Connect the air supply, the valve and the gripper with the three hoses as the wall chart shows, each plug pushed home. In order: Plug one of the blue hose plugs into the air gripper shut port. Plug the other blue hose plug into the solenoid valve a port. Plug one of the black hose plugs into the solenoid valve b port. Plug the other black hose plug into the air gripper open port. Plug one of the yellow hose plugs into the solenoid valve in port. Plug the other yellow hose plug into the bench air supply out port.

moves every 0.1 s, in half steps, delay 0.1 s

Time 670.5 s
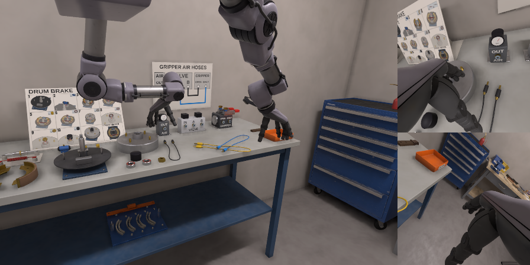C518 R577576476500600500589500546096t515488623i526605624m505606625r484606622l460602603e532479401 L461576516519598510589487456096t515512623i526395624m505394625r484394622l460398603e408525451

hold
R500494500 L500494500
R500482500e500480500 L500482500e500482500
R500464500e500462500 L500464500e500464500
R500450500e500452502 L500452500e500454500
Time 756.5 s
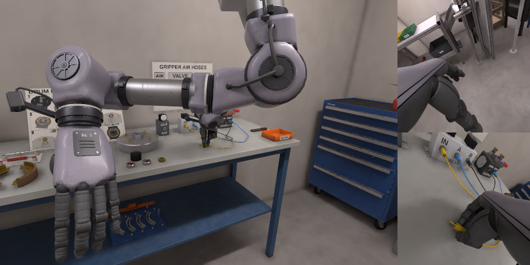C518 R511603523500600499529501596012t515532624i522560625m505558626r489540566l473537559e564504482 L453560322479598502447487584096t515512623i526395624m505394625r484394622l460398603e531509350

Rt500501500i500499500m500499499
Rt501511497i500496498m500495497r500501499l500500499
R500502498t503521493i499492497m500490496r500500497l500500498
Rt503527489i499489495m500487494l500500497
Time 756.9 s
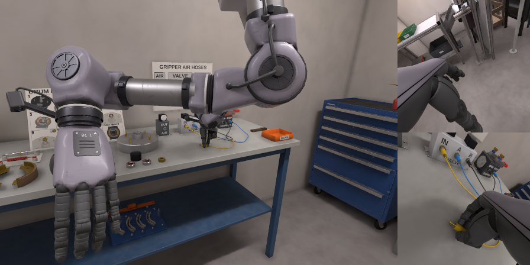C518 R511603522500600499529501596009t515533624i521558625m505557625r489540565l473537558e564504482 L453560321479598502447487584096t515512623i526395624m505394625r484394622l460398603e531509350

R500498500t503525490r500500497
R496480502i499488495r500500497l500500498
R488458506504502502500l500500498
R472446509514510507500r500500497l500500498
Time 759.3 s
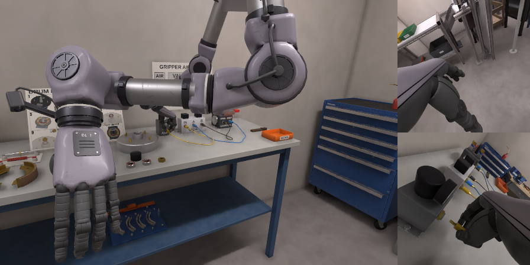C518 R460594549501600500587499549008t515534624i521558625m505556625r488543556l472540550e502508504 L453560321479598502447487584096t515512623i526395624m505394625r484394622l460398603e531509350

R491498516500494500500
R494500512
R496500510
R496500508
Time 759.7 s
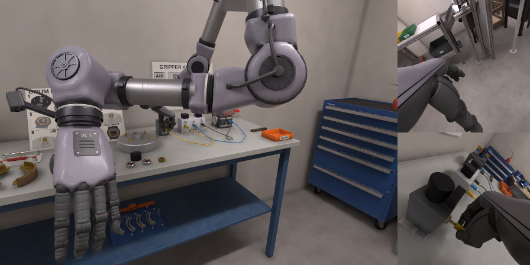C518 R459594553501600499585499552008t515534624i521558625m505556625r488543556l472540550e500507505 L453560321479598502447487584096t515512623i526395624m505394625r484394622l460398603e531509350

R496500508
R494498508
R492496508
R490496510
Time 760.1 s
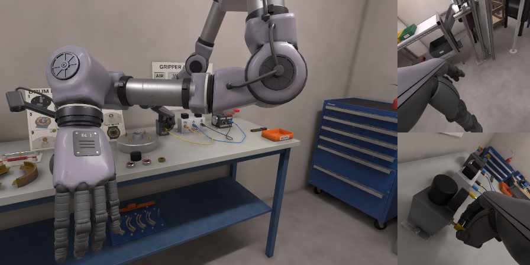C518 R458594554501600499585499552008t514534624i521558625m505556625r488543556l472540550e498507506 L453560321479598502447487584096t515512623i526395624m505394625r484394622l460398603e531509350

R490496512
hold
hold
hold
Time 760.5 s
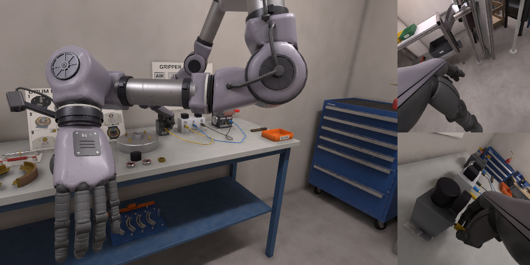C518 R457594555502600499585499552008t514534624i521558625m505556625r488543556l472540550e497506507 L453560321479598502447487584096t515512623i526395624m505394625r484394622l460398603e531509350

hold
Rt504529487i499486494m500484491l500500501
R494498506t506543475i498478490m500477486
R492496508t507546471i498476488m500475484
R488494512t508547470i498475488m500474483
R483494513
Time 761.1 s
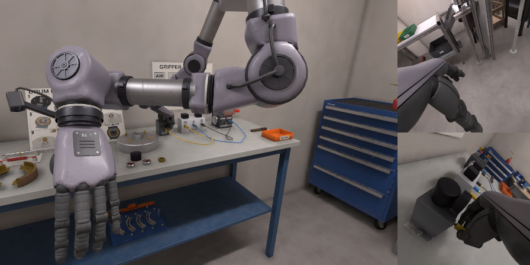C518 R457594555502600499585499552007t513535624i521558625m505556625r488543556l472540551e496506507 L453560321479598502447487584096t515512623i526395624m505394625r484394622l460398603e531509350

R481492515
R481492517i498474487
R479492519
R477490519
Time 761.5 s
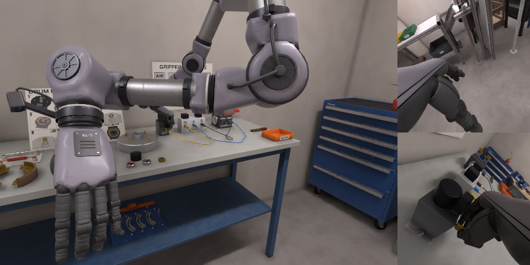C518 R457594555502600498586499552006t513536623i521558625m505557625r488543556l472540551e494505507 L453560321479598502447487584096t515512623i526395624m505394625r484394622l460398603e531509350

Rt510546470m500474484
R477490519
hold
hold
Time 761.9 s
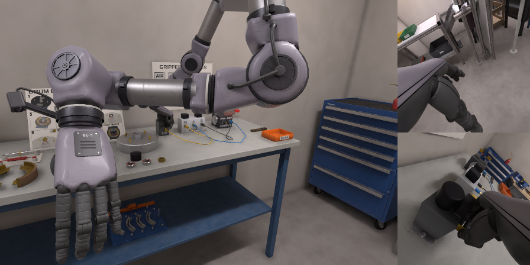C518 R456594557503600498586499552006t512537623i521558625m505557626r488543556l472540551e493504508 L453560321479598502447487584096t515512623i526395624m505394625r484394622l460398603e531509350

hold
R488496508
R494498502
R500500498
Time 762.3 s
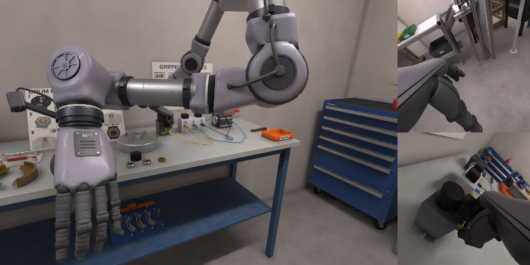C518 R456594556502600499586499552006t512537623i521558625m505557626r488543556l472540551e494505508 L453560321479598502447487584096t515512623i526395624m505394625r484394622l460398603e531509350

R504502494
R504504494
hold
hold
